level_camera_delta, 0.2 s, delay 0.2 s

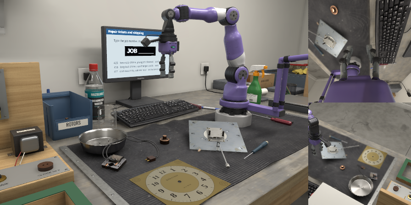R 49 100 926, 0 100 1, -55 -1 83, 41. Camera 315, 0 22 98, 100 -1 0

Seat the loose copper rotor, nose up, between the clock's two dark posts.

R495559423499521501493
